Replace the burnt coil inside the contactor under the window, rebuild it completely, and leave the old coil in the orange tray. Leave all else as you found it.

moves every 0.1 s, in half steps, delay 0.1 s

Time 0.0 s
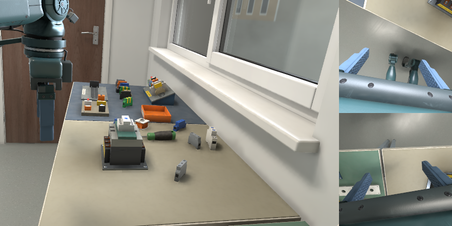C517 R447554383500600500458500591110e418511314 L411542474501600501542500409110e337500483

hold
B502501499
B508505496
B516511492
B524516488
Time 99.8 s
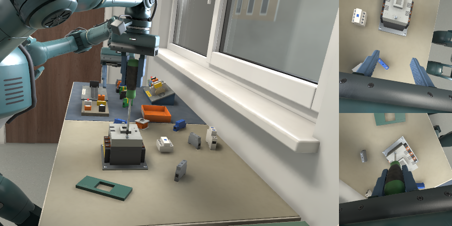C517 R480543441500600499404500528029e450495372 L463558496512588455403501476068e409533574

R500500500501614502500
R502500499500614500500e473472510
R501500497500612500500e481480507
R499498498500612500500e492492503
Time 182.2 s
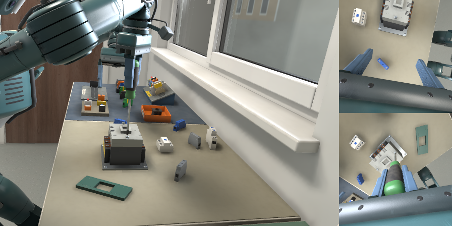C517 R480543441499600500484500401029e459509371 L463558496512588455403501476095e409533574

R500498500502388499500e499498498
R502500499502396499500e502502499
R502500499500434500500
hold
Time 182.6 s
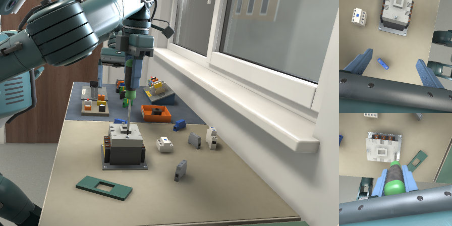C517 R480543440500600500559500419029e459509371 L463558496512588455403501476095e409533574

hold
R498498501500500500500
R500500500
R499508498
R499516498500508500500
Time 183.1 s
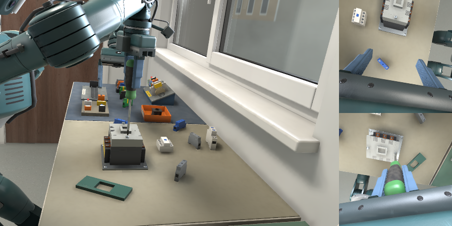C517 R480543441500600500562500422029e460510371 L463559496512588455403501476095e409533574

R498512501500548500500e493492497
R498506501500590500500e486478497
R500506500500610500500
R500506500501614502500e487480499
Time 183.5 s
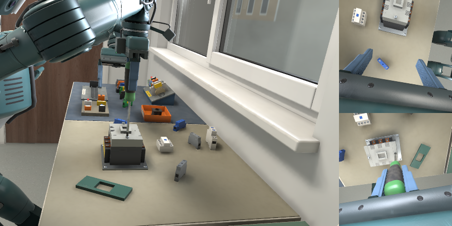C517 R479544440500600500521500402029e458508370 L463558496512588455403501476095e409533574

R501506502499614503500
R501506502498614501500e485476502
R499506503498616501500
R500506500500616500500e482474502
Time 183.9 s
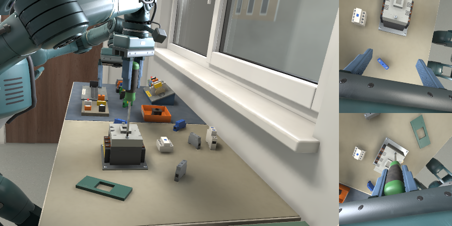C517 R480544441500600500439500421029e455503370 L463558496512588455403501476095e409533574

R500506500501614502500
R501506502499614503500e480472506
R501506502499614503500
R501506502498614501500e479474508
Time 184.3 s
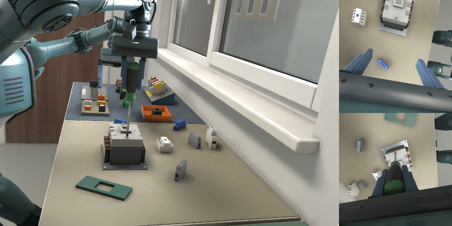C517 R480544441500600500400500495029e451497371 L463558496512588455403501476095e409533574

R500506500500614500500
R500506500501614502500e476472511
R502506499501616502500
R503506501499616503500
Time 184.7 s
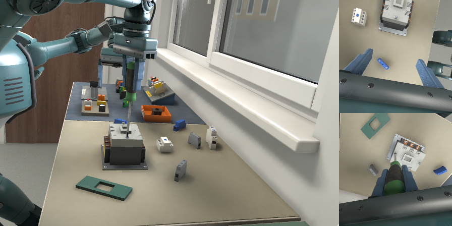C517 R480544441500600500431500573029e446491373 L463559496512588455403501476095e409533574

R503506501499614503500e496494505
R500506500500614500500e502500499
R499506498500616500500e502502496
R501506497501614502500e502504496
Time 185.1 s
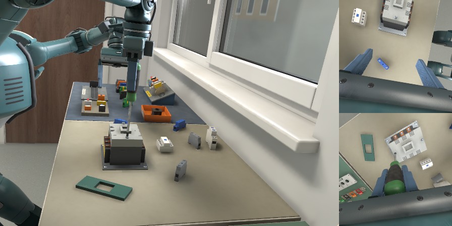C517 R480544441500600500511500599029e444489374 L463558496512588455403501476095e409533574

R501506497501614502500e502506496
R501504497501608502500e502504499
R500498500500568500500
R500490500500516500500
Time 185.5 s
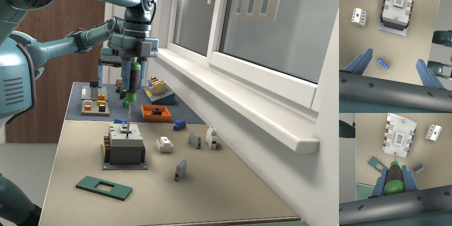C517 R480544440500600500579500562029e444489374 L463559496512588455403501476095e409533574

R500490500500456500500
R501496502500410500500
R501500502500392500500e525526491
R501498502500388500500
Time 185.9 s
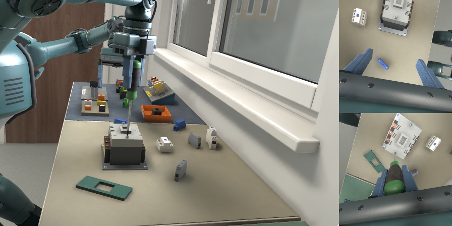C517 R480543441500600500547500588029e447492373 L463558496512588455403501476095e409533574

R498498501500386500500e520524494
R500500500500386500500e512516497
R498500501499386498500
R498500501500388500500e517522497
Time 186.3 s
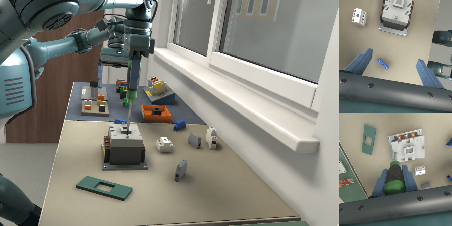C517 R480543441500600500463500593029e451497371 L463559496512588455403501476095e409533574

R498500501500388500500
R500500500502386499500e517524497
R500500500500386500500
R497500499500388500500e516522499
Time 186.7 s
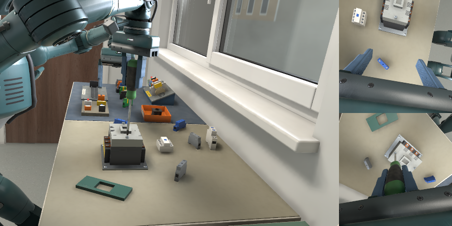C517 R480543441500600500405500532029e455502371 L463558496512588455403501476095e409533574

R498500501500388500500
R500500500501386497500e514522500
R500500500500386500500
R499500498500388500500e504510500
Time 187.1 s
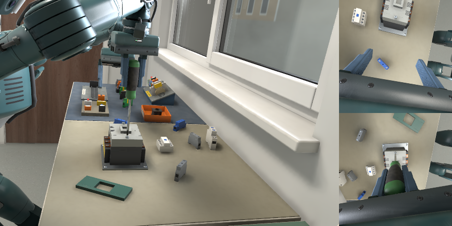C517 R480543441500600500414500448029e458507371 L463559496512588455403501476095e409533574

R499500498500388500500e499500498
R499498498502386499500e502504499
R500500500502386499500e499500498
R502500499500386500500e499500498
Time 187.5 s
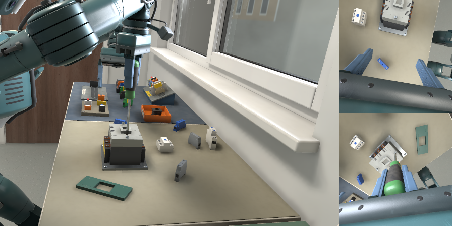C517 R480543440499600500484500401029e459509371 L463559496512588455403501476095e409533574

R500498500499386498500e498498501
R500500500500394500500e503504501
R500500500500436500500
R502500499502478499500
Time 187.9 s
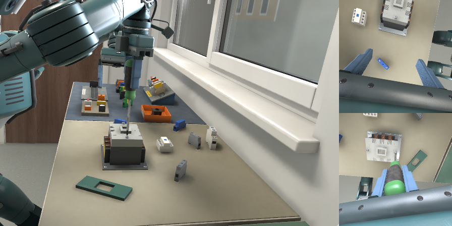C517 R480543440499600500559500419029e459510371 L463558496512588455403501476095e409533574

R500500500
hold
hold
R500508500
R500514500498508501500
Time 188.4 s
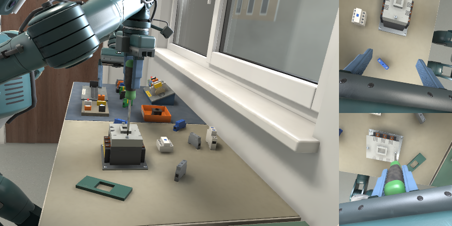C517 R480543440500600500562500422029e460510371 L463559496512588455403501476095e409533574

R500512500498548501500
R498506501500590500500e488482496
R498506501500610500500
R500506500501614502500e485476498
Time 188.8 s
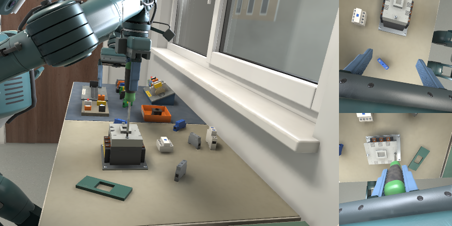C517 R480544440500600500531500405029e459509370 L463559496512588455403501476095e409533574

R500506500501614502500
R498506501499614503500e484476501
R499506503499614503500
R499506503498614501500e484474505
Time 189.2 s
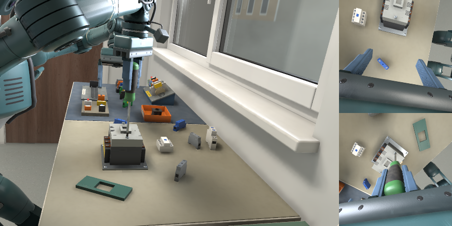C517 R479545441500600500448500415029e455503370 L463559496512588455403501476095e409533574

R501506502499614503500
R500506500501614502500e482474505
R500506500501616502500
R501506502499614503500e479472508
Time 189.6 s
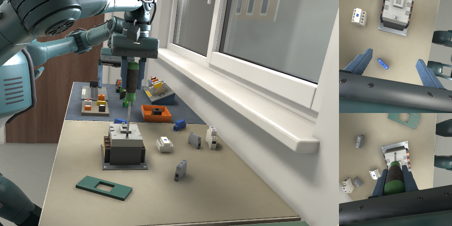C517 R480545441500600500401500484029e452498371 L463559496512588455403501476095e409533574

R501506502499614503500
R500506500498616501500e477472512
R500506500500614500500
R500506500501614502500
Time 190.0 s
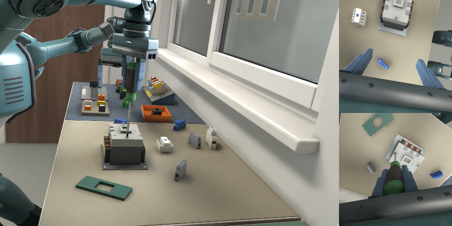C517 R480545441500600500424500565029e447491373 L463559496512588455403501476095e409533574

R500506500501614502500e495494503
R500506500499614503500e500502500
R502506499501616502500e503504498
R501506497501616502500e502504496
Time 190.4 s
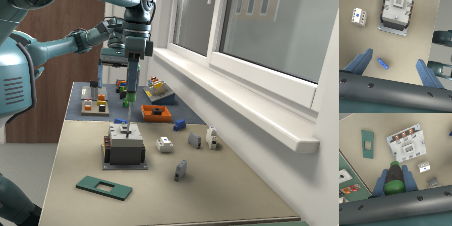C517 R480545441500600500500500600029e444489374 L463559496512588455403501476095e409533574

R501506497501614502500e499500498
R500504500501606502500e502502499
R500498500498566501500
R500490500500516500500
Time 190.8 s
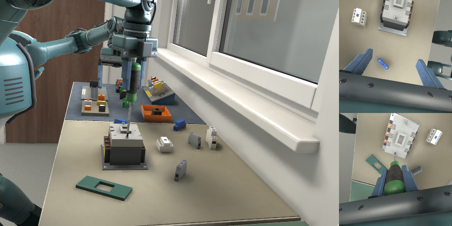C517 R480545440500600500575500566029e444489374 L463558496512588455403501476095e409533574

R500488500500458500500
R500494500500410500500
R501500502500390500500e524528489
R501500502500388500500
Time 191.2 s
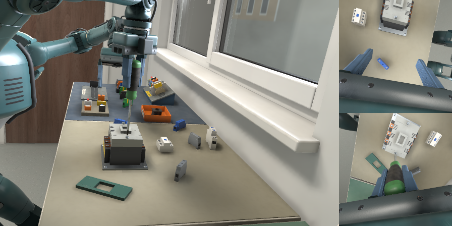C517 R480543440500600500556500583029e447492373 L463558496512588455403501476095e409533574

R498498501500388500500e519522493
R498500501500388500500e513516494
R498500501502386499500
R498500501500386500500e517524497
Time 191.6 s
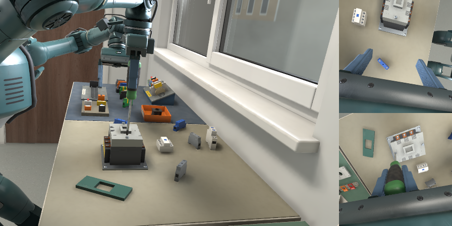C517 R480543441500600500474500596029e451497371 L463558496512588455403501476095e409533574

R500500500500388500500
R498500501500388500500e516522499
R500500500500388500500
R497500499501386497500e515522498
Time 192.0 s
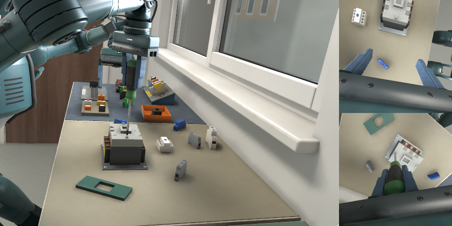C517 R480543441499600500410499543029e455502371 L463558496512588455403501476095e409533574

R500500500502386499500
R500500500500386500500e513522501
R500500500500386500500
R497500499499388498500e504510500
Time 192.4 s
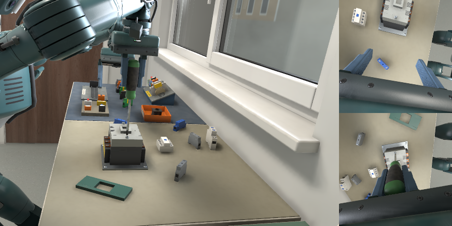C517 R480543441499600500409499458029e459508371 L463559496512588455403501476095e409533574

R499500498499388498500e501500502
R500498500502386499500e499496498
R502500499500386500500e499500498
R501500497500386500500e502504499
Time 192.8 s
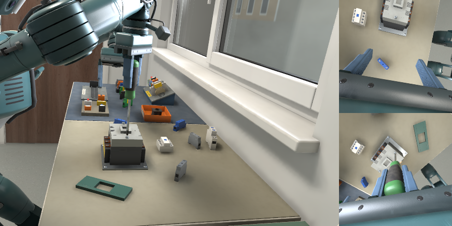C517 R479543441500600500473500404029e459509371 L463558496512588455403501476095e409533574

R500500500500386500500e500500500
R500500500502396499500
R500500500500436500500
R502500499500478500500e500500500
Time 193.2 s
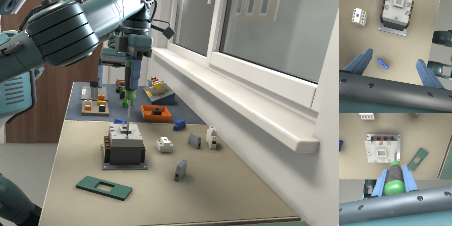C517 R479543440500600500554500416029e460510371 L463558496512588455403501476095e409533574

R500498500500496500500
hold
R500502500
R500508500
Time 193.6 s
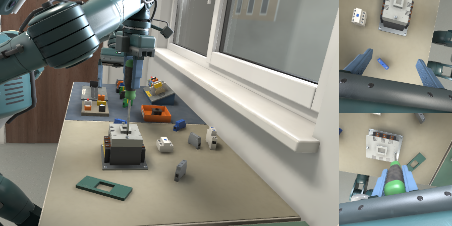C517 R480543440500600500562500422029e460510371 L463558496512588455403501476095e409533574

R500514500500508500500
R500510500500548500500
R500504500500590500500e489482498
R500504500498610501500
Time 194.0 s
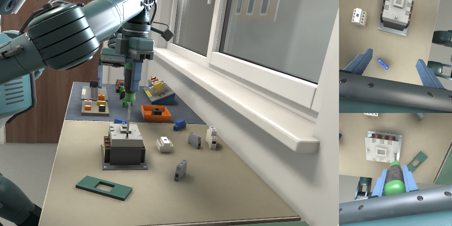C517 R480545440500600500549500413029e460510370 L463558496512588455403501476095e409533574

R500504500498614501500e486476500
R498504501498614501500
R498504501498614501500e484474501
R498504501498614501500
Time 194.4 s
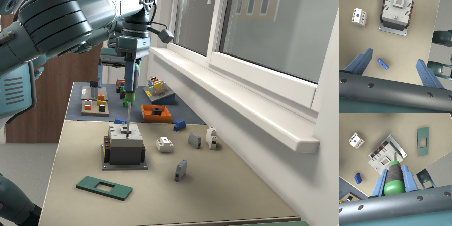C517 R480545441500600500468500405029e457505370 L463558496512588455403501476095e409533574

R500504500498614501500e482474502
R500504500499614503500
R500504500499614503500e480474506
R498504501498614501500
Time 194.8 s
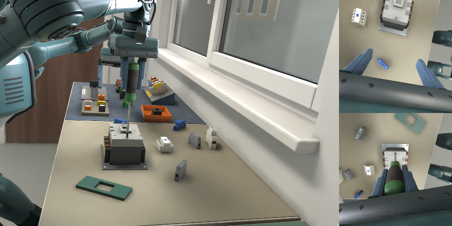C517 R480545441500600500407500463029e453500370 L463559496512588455403501476095e409533574

R498504501498614501500e479472508
R500504500499614503500
R500504500499614503500e477472512
R500504500499614503500
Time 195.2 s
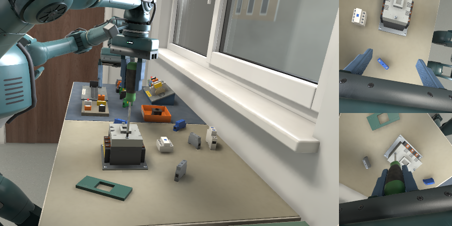C517 R480545441500600500412500548029e448494372 L463558496512588455403501476095e409533574

R500504500499614503500
R500504500499614503500e490488506
R500504500500614500500e498498501
R500504500500614500500e503504498
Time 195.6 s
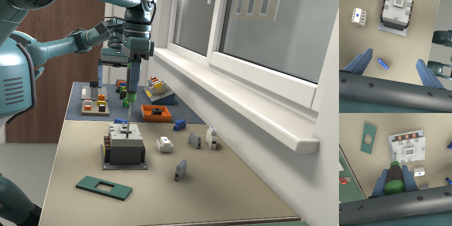C517 R480545441500600500479500598029e444489374 L463558496512588455403501476095e409533574

R502504499501614502500e501502497
R501504497501614502500e499498498
R499504498501606502500e484482508
R500496500500566500500
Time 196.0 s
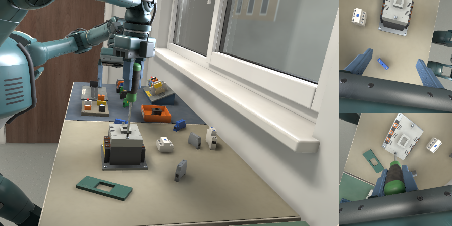C517 R480545440500600500561500579029e444489374 L463558496512588455403501476095e409533574

R498488501500516500500
R500488500500460500500
R500494500500416500500e520520490
R501500502500398500500
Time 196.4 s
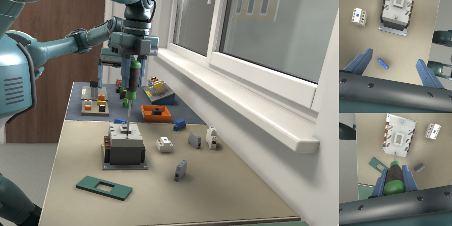C517 R480543440500600500572500569029e443487374 L463559496512588455403501476095e409533574

R501500502500396500500e522526491
R500500500500398500500
R498498501500396500500e521524492
R498500501500396500500
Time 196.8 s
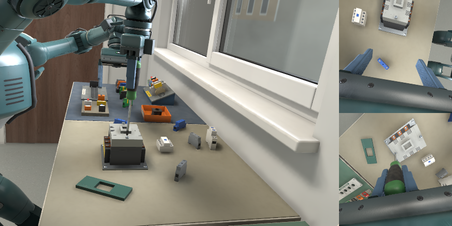C517 R480543441499600500502500600029e448493372 L463559496512588455403501476095e409533574

R498500501502396499500e520524494
R500500500502396499500
R500500500499396498500e517522497
R500500500499396498500
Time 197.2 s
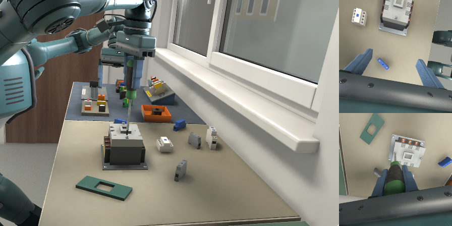C517 R480543441500600500430499571029e452499371 L463558496512588455403501476095e409533574

R498500501500396500500e515522498
R500500500500396500500
R499500498500396500500e513520499
R497500499500396500500
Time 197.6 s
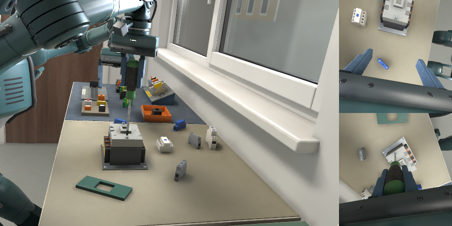C517 R480543441500600500400500500029e456504371 L463559496512588455403501476095e409533574

R498500501500404500500
R500500500500440500500
hold
R500500500500496500500
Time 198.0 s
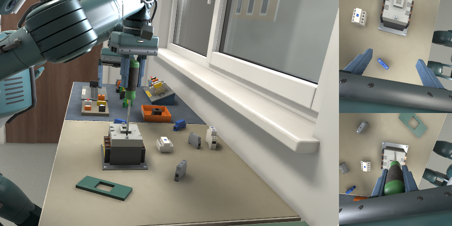C517 R480543441499600500421499439029e459508371 L463559496512588455403501476095e409533574

R500500500
hold
hold
R500502500e494494499
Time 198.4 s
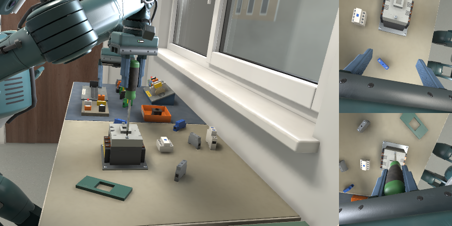C517 R480543441499600500422499438029e459509371 L463559496512588455403501476095e409533574

R503504501
R503508501
R501514502500508500500
R500510500500544500500
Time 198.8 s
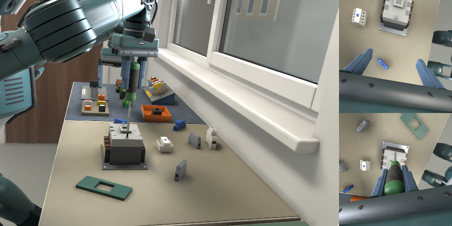C517 R480545441499600500421499438029e459508371 L463558496512588455403501476095e409533574

R500506500500584500500
R500506500500602500500e487478499
R503506501500606500500
R503506501500606500500e485476502
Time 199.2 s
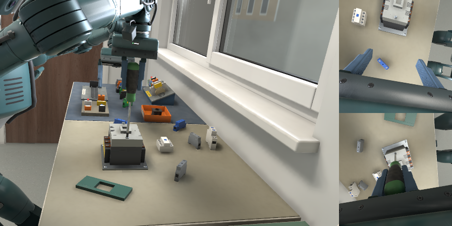C517 R480545441500600500400500495029e457506370 L463558496512588455403501476095e409533574

R503506501500606500500
R503506501500606500500e485478502
R503506501500606500500
R503506501500604500500e482476505
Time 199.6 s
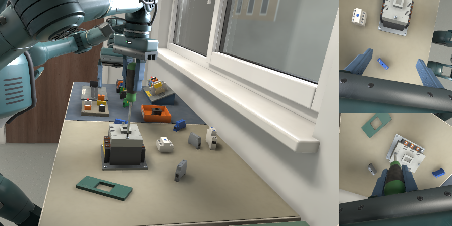C517 R480545441500600500427500569029e454500371 L463558496512588455403501476095e409533574

R502506499500604500500
R502506499500606500500e482476505
R502506499500608500500
R502506499500608500500e478474509
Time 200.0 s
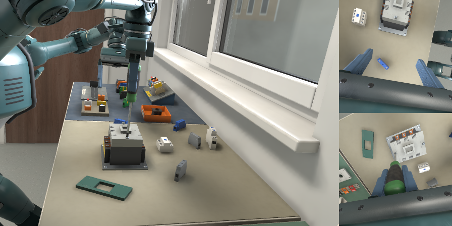C517 R480545441500600500497500600029e450495372 L463558496512588455403501476095e409533574

R502506499500606500500
R502506499500608500500
R502506499500602500500e490488506
R502506499500564500500
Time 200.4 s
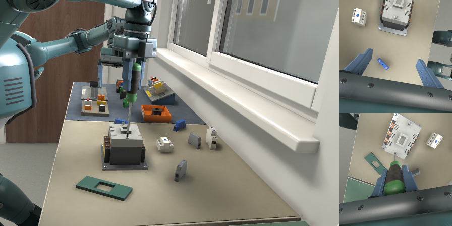C517 R480545440500600500569500573029e445490373 L463558496512588455403501476095e409533574

R500500500500478500500e500500500
hold
hold
R500500500500498500500
